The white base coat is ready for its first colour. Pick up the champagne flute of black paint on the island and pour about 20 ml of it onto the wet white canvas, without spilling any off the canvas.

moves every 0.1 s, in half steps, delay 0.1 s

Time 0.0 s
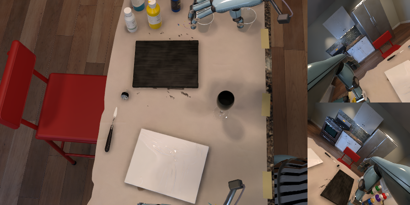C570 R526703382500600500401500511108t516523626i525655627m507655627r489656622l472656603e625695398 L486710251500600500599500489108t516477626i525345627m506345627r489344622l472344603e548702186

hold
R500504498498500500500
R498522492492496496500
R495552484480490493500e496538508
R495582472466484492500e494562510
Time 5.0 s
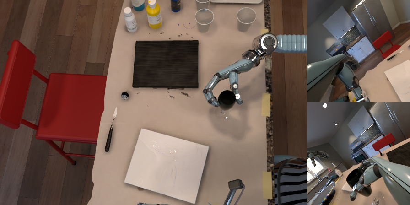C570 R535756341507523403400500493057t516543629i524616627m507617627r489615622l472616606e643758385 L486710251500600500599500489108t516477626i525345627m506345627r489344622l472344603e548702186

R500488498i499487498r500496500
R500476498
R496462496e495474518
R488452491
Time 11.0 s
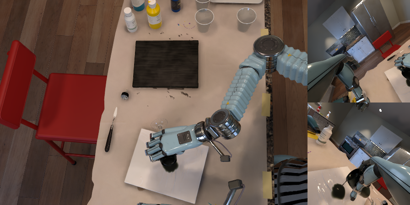C570 R483764299483599498404483480057t516542628i524615627m507616628r489613623l472613606e569735372 L486710251500600500599500489108t516477626i525345627m506345627r489344622l472344603e548702186

R502508496508500502500e494496494
R502504498506500502500
R502500500504500502500
R502502498504500500500
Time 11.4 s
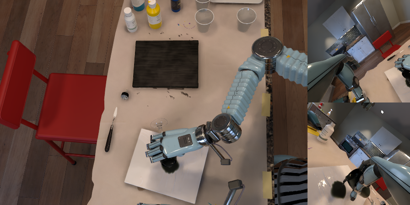C570 R483765299481598504404483479057t516542628i524615627m507616628r489613623l472613606e568735371 L486710251500600500599500489108t516477626i525345627m506345627r489344622l472344603e548702186

R502502498504500500500
hold
R502500500502500502500
hold
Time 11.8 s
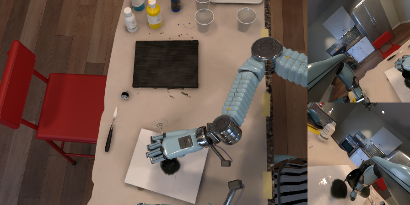C570 R483766299481598506404483479057t516542628i524615627m507616628r489613623l472613606e567735370 L486710251500600500599500489108t516477626i525345627m506345627r489344622l472344603e548702186

hold
hold
hold
R500496500502500500500
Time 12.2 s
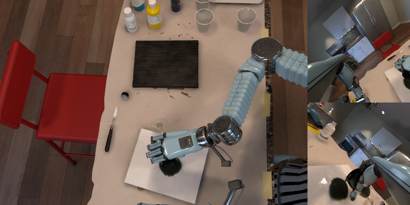C570 R483766299481598506404482479057t516542628i524615627m507616628r489613623l472613606e567735370 L486710251500600500599500489108t516477626i525345627m506345627r489344622l472344603e548702186

hold
R502498498502500500500
R502498500
R502490502494500498500
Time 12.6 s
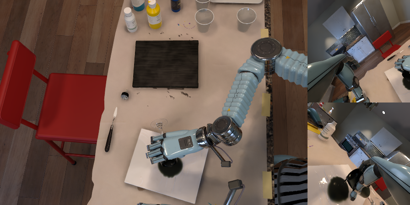C570 R483766299481598507404483478057t516542628i524615627m507616628r489613623l472613606e567735370 L486710251500600500599500489108t516477626i525345627m506345627r489344622l472344603e548702186

R500484506484500497500
R498476508478500495500
R498470510472500493500
R498466510470500491500
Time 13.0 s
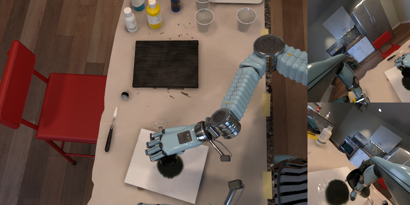C570 R483761299485598490403483481057t516542628i524615627m507616628r489613623l472613606e570734373 L486710251500600500599500489108t516477626i525345627m506345627r489344622l472344603e548702186

R498468510470500491500
R498470508470500493500
R500472506470500493500
R500474506470500493500
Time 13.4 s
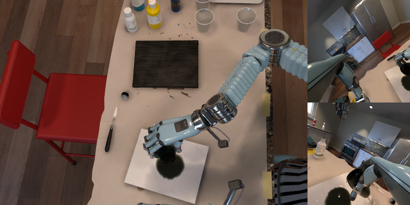C570 R483755300491594467402485485057t516542628i524615627m507616628r489613623l472613606e574734377 L486710251500600500599500489108t516477626i525345627m506345627r489344622l472344603e548702186

R498478506472502493500e513496513
R498482506480502495500
R500488504486500497500
R502494500492500498500
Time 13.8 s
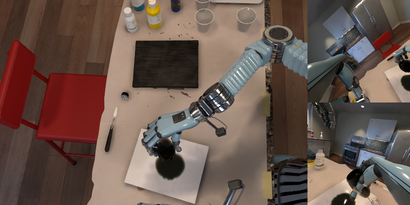C570 R483751300494588453402487488057t516542628i524615627m507616628r489613623l472613606e575733379 L486710251500600500599500489108t516477626i525345627m506345627r489344622l472344603e548702186

hold
hold
hold
hold
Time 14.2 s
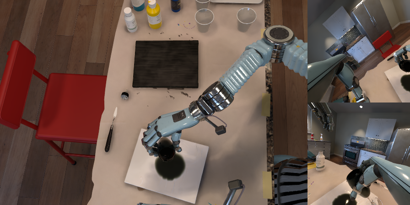C570 R483751300494587451402487488057t516542628i524615627m507616628r489613623l472613606e576734379 L486710251500600500599500489108t516477626i525345627m506345627r489344622l472344603e548702186

hold
R502498500
hold
hold
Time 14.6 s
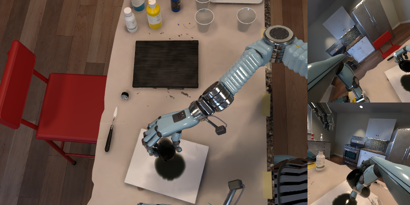C570 R483751300494587451402487488057t516542628i524615627m507616628r489613623l472613606e576734379 L486710251500600500599500489108t516477626i525345627m506345627r489344622l472344603e548702186

hold
hold
hold
hold
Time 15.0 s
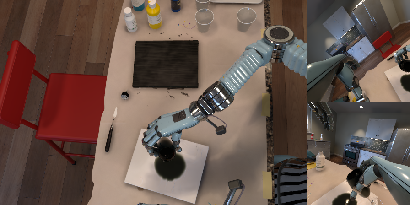C570 R483751300494587451402487488057t516542628i524615627m507616628r489613623l472613606e576734379 L486710251500600500599500489108t516477626i525345627m506345627r489344622l472344603e548702186

R504494502496500498500
R506490506492500498500
R508486510488500497500
R511484511484500495500
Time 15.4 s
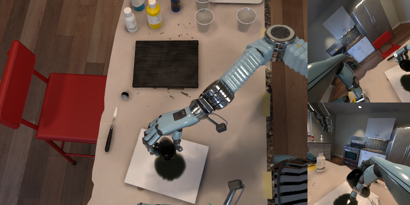C570 R484749301496584446401488489057t516542628i524615627m507616628r489613623l472613606e578733381 L486710251500600500599500489108t516477626i525345627m506345627r489344622l472344603e548702186

R515484515480500495500
R519482517476500495500
R523482521472498493500
R525482525468498492500
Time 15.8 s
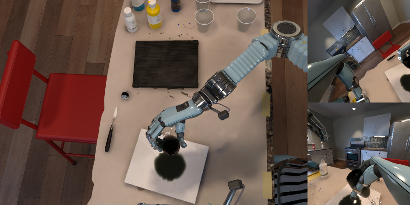C570 R488745304499574433401490490057t516542628i524615627m507616628r489613623l472613606e582734384 L486710251500600500599500489108t516477626i525345627m506345627r489344622l472344603e548702186

R527486529468500492500
R531490528468500492500
R536492530466500492500
R540494534466500492500
